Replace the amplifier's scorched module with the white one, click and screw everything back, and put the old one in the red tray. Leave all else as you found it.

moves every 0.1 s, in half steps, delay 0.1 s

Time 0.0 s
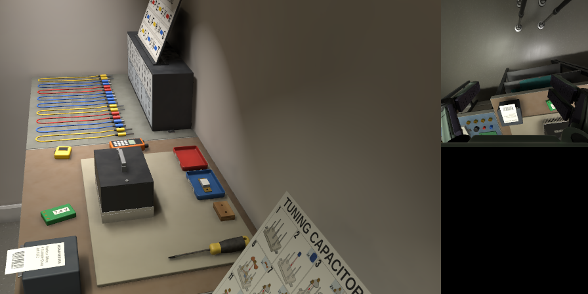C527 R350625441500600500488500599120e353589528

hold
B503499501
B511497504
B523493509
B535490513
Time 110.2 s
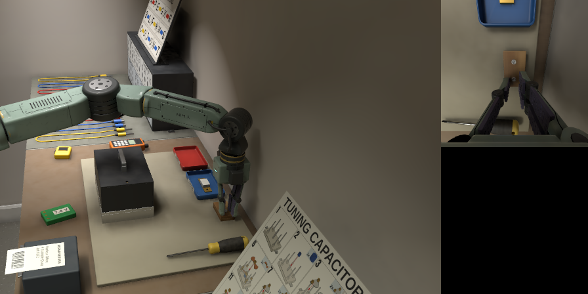C527 R517674510500600500595500531017e431613537

R500386500e500446480
R500386500500500500519e500448476
R495390502e496450479
R481400505e489452491
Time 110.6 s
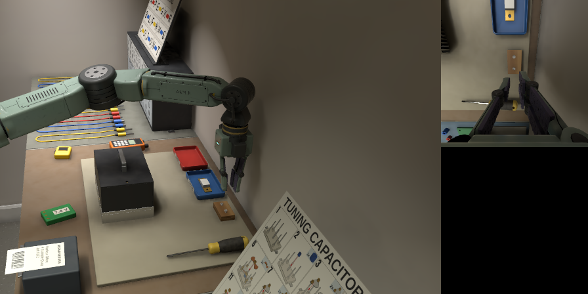C527 R517650510500600500595500531017e430601533

R446434514e460460537
R410472522e430470581
R393496526e416480592
R389500526e411482586
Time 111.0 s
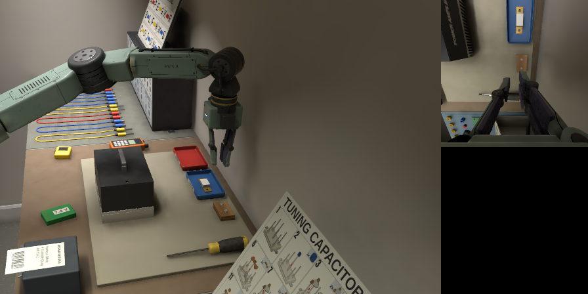C527 R503638514500600500595500531021e417594546

R389502526e409486574
R389502524e409490563
R389502524e408492556
R389500524e407494549
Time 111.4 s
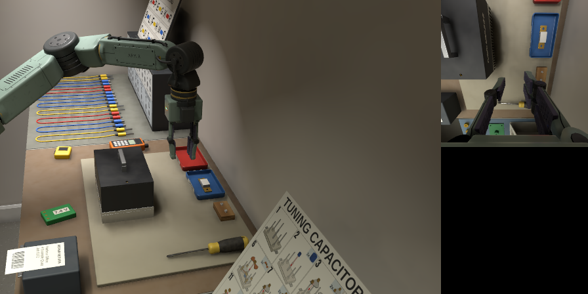C527 R479638519501600500595499531036e396591561

R389500526e405498544
R389504526e400502540
R394512524e402508534
R406518520e415514526
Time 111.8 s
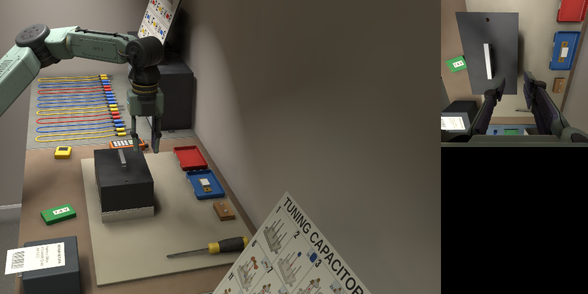C527 R455639524501600500595499531036e375591569

R440514513e445512516
R481506503e485506504
Re502502501
hold
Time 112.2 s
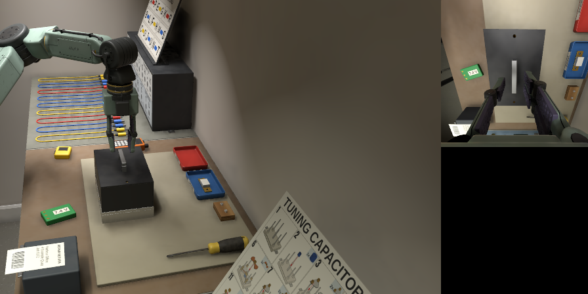C527 R445641526500600500595500531036e367592571

R500504500
R500522500
R500540500
R500546500e499518506
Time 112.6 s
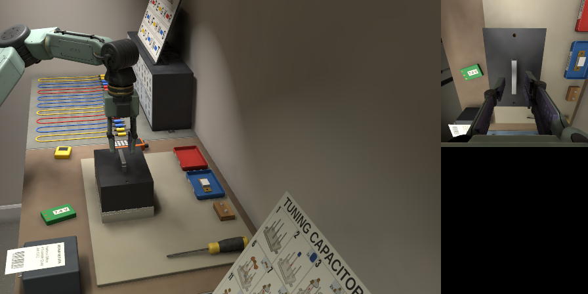C527 R445644526500600500595500531036e368595572

R498542499e500514504
R500528500e498510504
hold
R500500500500502500500
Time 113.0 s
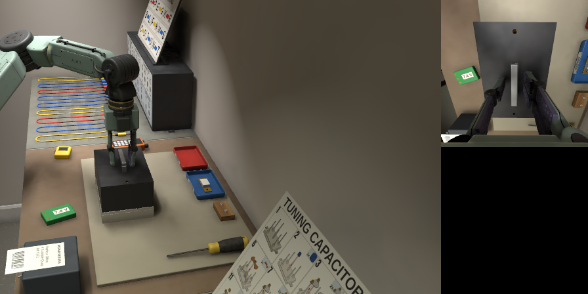C527 R445652526500600500595500531036e368597573

R500498500500502500464
hold
hold
hold
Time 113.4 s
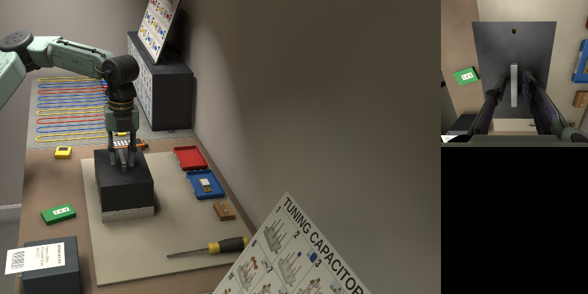C527 R445651526500600500595501530026e368597573

hold
hold
hold
hold
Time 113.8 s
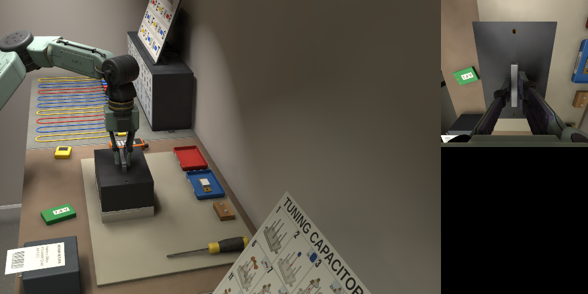C527 R445651526500600500595501530011e368597573

hold
R500496500
R500492500
R500490500
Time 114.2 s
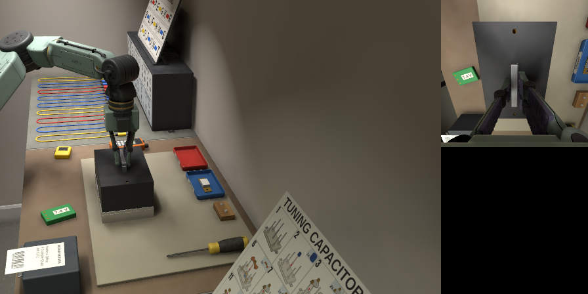C527 R445651526499600500595501530011e368597573

R500488500
R500488500500500500500
R500488500
R500488500
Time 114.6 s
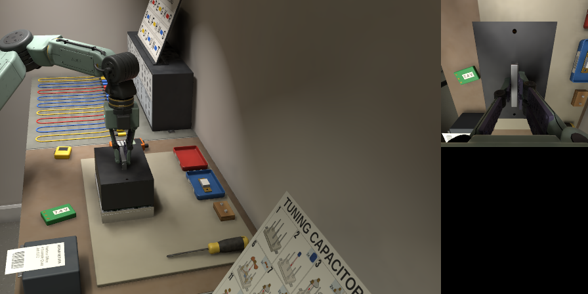C527 R445650526500600500595501530011e368596573

R499488502
R499490502
R500494500
hold
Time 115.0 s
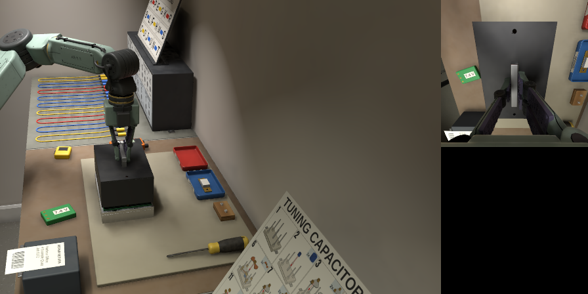C527 R445648526499600500595501530011e368596572

hold
R500476500
R500452500e497478492
R500430500e497466488
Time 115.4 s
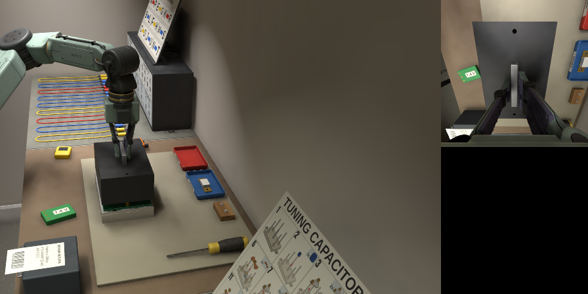C527 R445643526499600499595501530011e368593572

R499420497e500464485
R503422482e512464481
R509436460e528468480
R514462437e552494485
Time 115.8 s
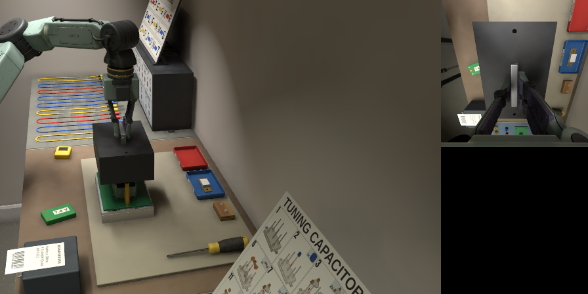C527 R446627522499600500595501530011e371586568

R516486422e563502486
R518498414e563496479
R517498411e573504477
R516498413e573506473
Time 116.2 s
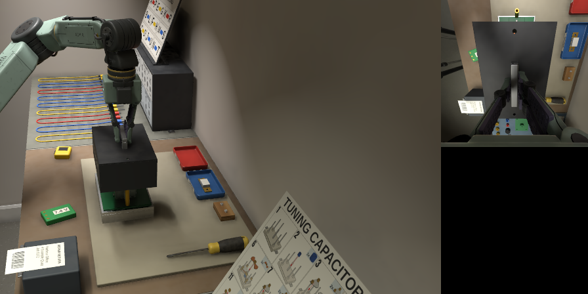C527 R449625507499600500595501530011e381586565

R518498414e566496468
R515498415e572506464
R515498415e571506461
R518502414e564496454
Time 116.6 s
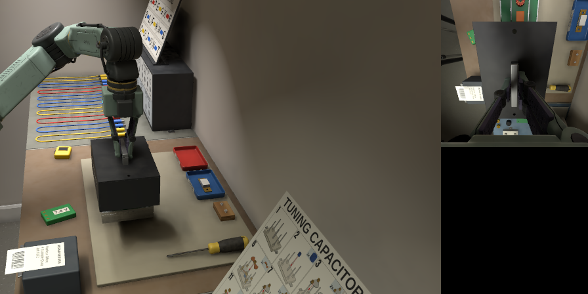C527 R453626485499600500595501530011e401587556

R518508418e562502453
R512530433e560530467
R508558456e543540486
R503576477e523538501
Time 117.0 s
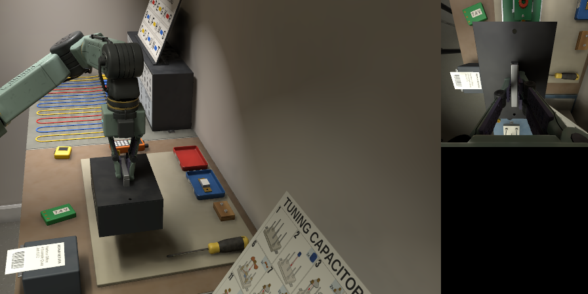C527 R456633471499600500595501530011e414591548

R501584494e510536511
R499584502e506538516
R499580502e505536513
R497564501e505528509
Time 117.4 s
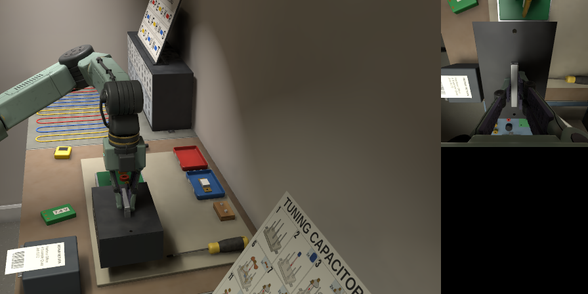C527 R457652470499600500595501530011e416599550

R497544501e505522504
R498528499e503512503
R500520500e501508503
R500508500e499502502
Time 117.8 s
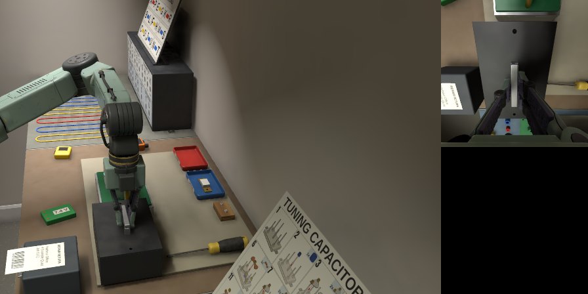C527 R456660470499600500595501530011e417603551

hold
hold
hold
R500502500500500500525
hold
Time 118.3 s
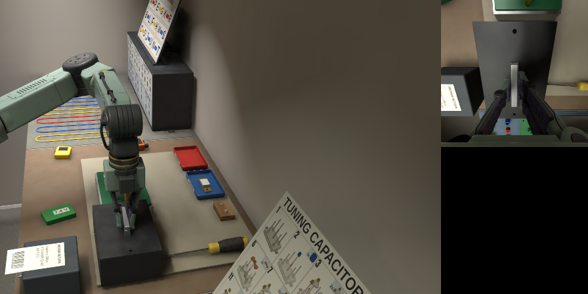C527 R456660470500600500595501530011e417603551

hold
hold
hold
hold
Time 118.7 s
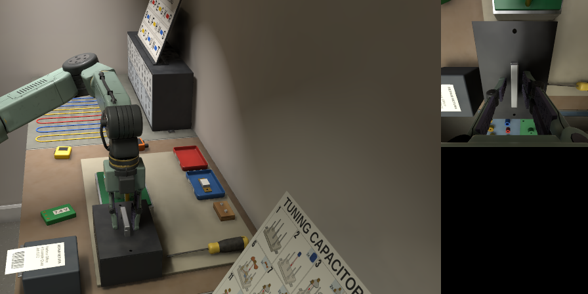C527 R456660470500600500595501530036e417603551

hold
hold
R499476502
R499434506
R494424530e472470514
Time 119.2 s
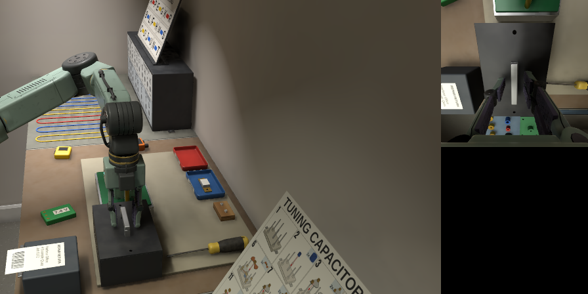C527 R456654470500600500595500530036e416601551

R487452566e448486541
R483480595e432506558
R481494605e423520562
R480500602e423522556
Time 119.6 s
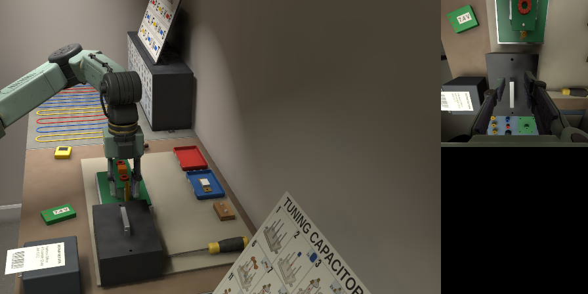C527 R453647489500600499595500530036e402601562

R480502602e421524551
R479502604e418516543
R480502602e412494532
R480504602e410492526
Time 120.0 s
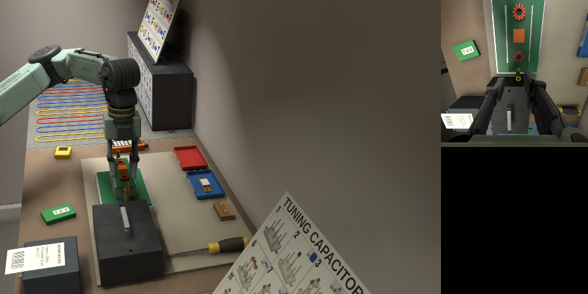C527 R448647511500600499595500530036e382603572

R481514594e424512524
R486518572e446520518
R495510533
R499502506
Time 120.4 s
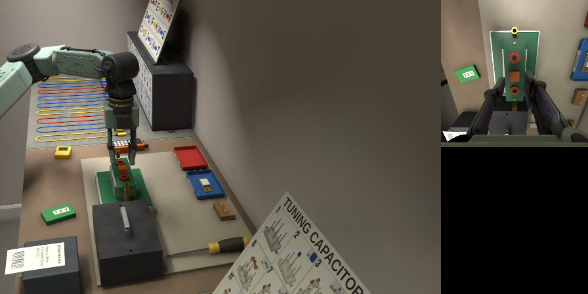C527 R445650526500600499595501530036e371606575

hold
hold
R500514500
R501528498500498500500
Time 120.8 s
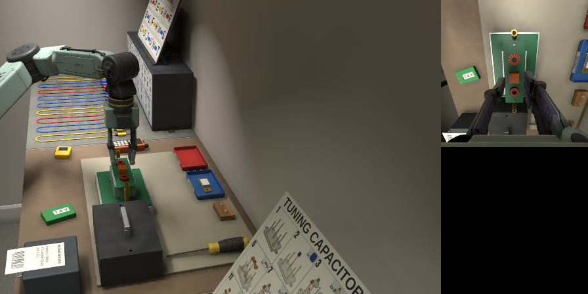C527 R445651526500600500595501530036e371607575

R501534498
R500530500
R500518500
hold
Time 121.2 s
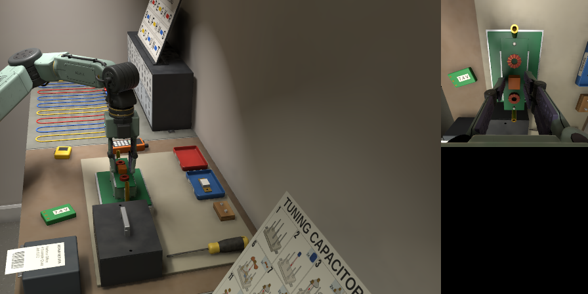C527 R445657526500600499595501531036e371610576

hold
R498500499500500500464
hold
hold
hold
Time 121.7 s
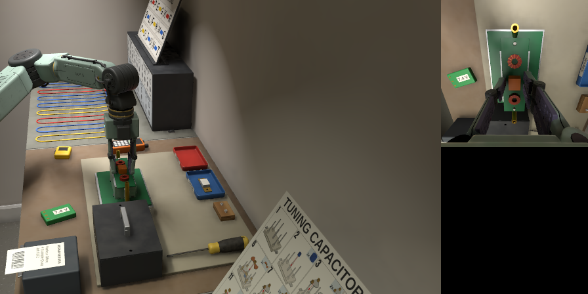C527 R445657526500600499595501531027e371610576

hold
hold
hold
hold
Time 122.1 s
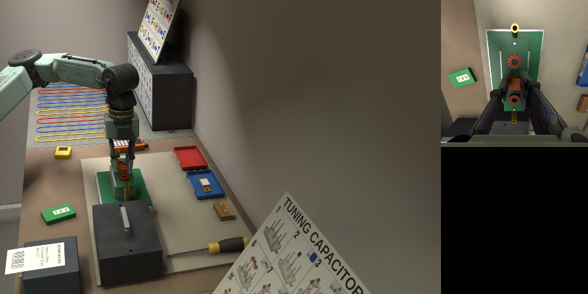C527 R445657526500600499595501531021e371610576

R500498500
R500494500
R500488500
R500482500
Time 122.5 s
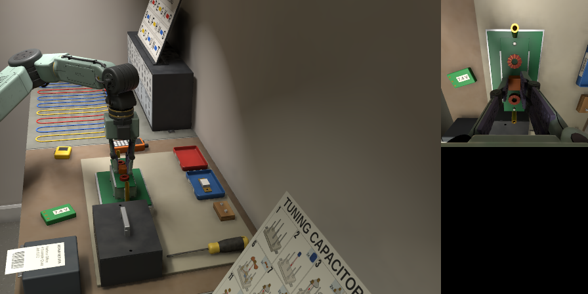C527 R445656526500600499595500531021e371610576

R500480500
R502486501e499486497
R500488500
R500492500
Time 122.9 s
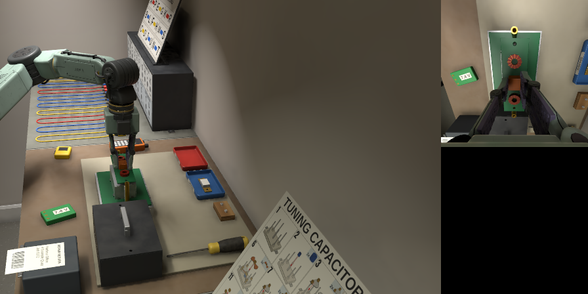C527 R445653526500600499595501531021e371607576

hold
hold
hold
R526474490
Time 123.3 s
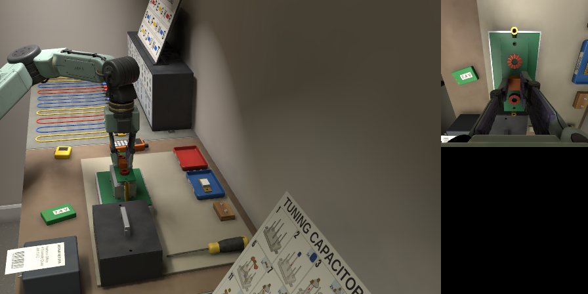C527 R445652526500600499595501531021e371607576

R558452477
R584464467
R597488462e595480461
R604500460e596484454
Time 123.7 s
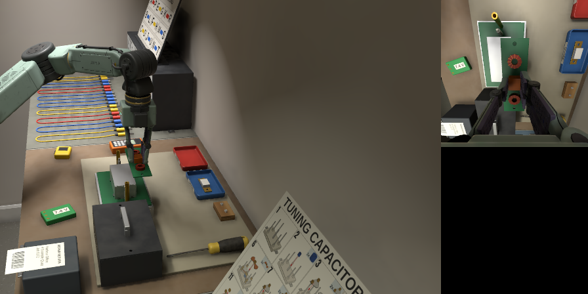C527 R462646520499600499595502531021e389602569

R604504460e593494451
R600520460e586508452
R584542467e569520460
R554574480e544536480
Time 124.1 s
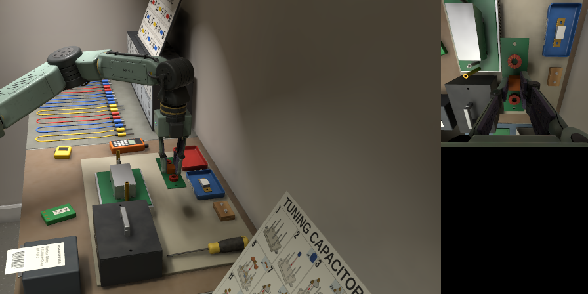C527 R483650512498600499595502531021e408603559

R520600494e514546504
R503612499e503554512
R498606499e502554512
R498582499e501540507
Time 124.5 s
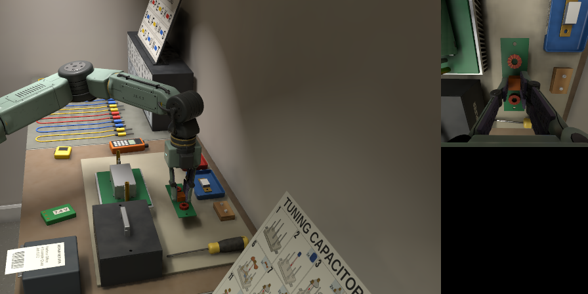C527 R485673511499600500595501531021e410614560

R499546502
R499520502
hold
hold
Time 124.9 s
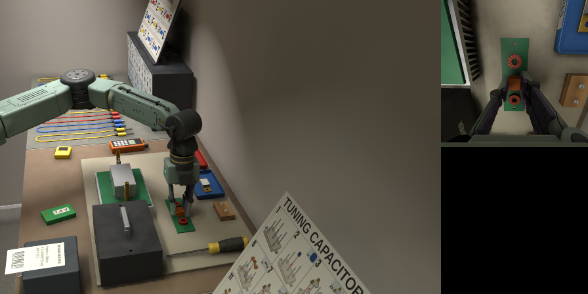C527 R485679511500600499595501531021e410617561

R500504500500500500515
hold
hold
hold
hold
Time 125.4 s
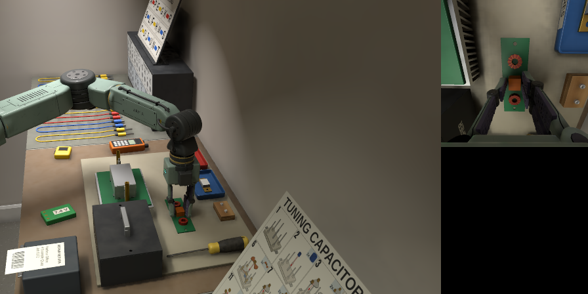C527 R485679511499600499595501531033e410617561

hold
R500478500
R500438500
R500408500e496454494
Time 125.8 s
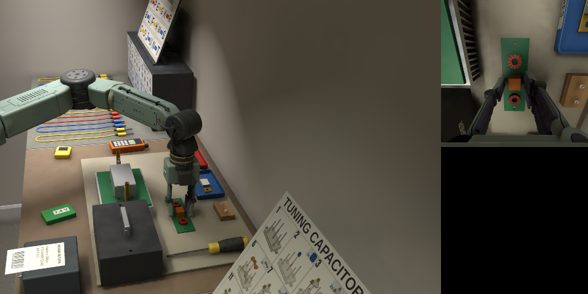C527 R485677511499600499595501531036e410617561

R500400500e498444488
R492406503502500501538
R477414508
R454438520
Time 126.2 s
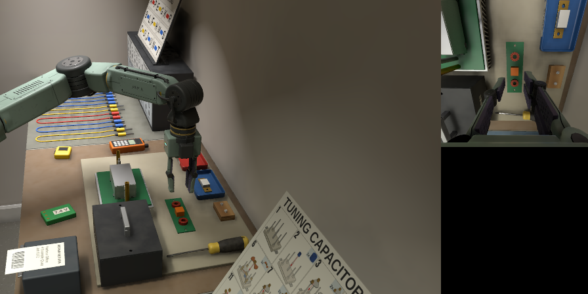C527 R484655511500600500595500531038e408604559

R428472530e438486537
R411494534e421496546
R409500535e417504545
R409502535e414508541
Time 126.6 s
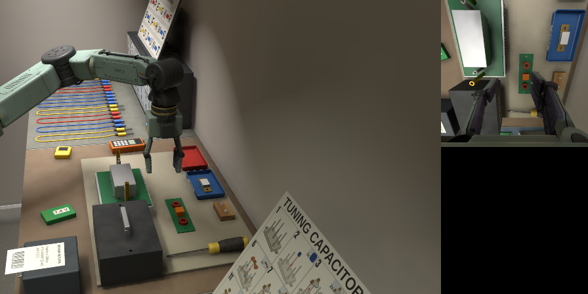C527 R471648516500600500595500531066e396603566

R409502535e411504535
R414516532e415512531
R427540527e427528527
R453542519e451526518
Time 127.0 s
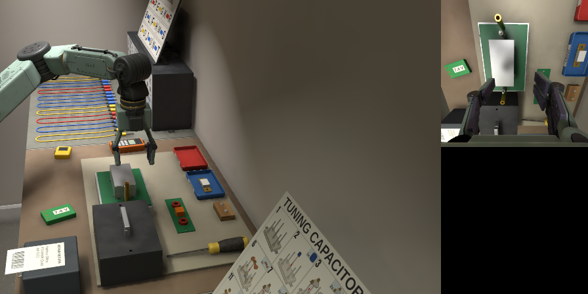C527 R449651524500600500595499531074e374606575

R479522508
hold
hold
hold
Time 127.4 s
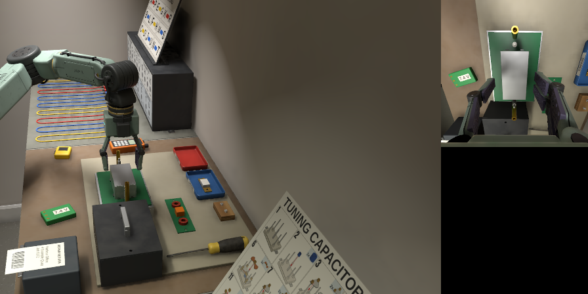C527 R445655526500600500595500531074e371608576

R500522500
R500544500
R500552500498502499500
R500546500
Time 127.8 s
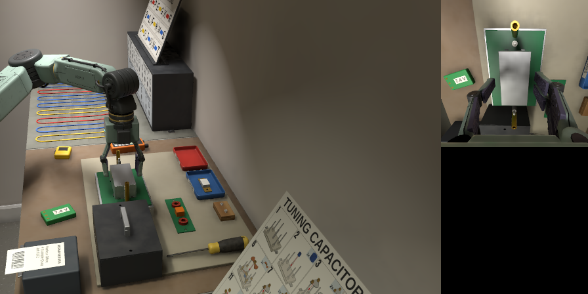C527 R445662526500600500595501530074e371612577

R500528500500500500500
hold
hold
R500498500500500500460
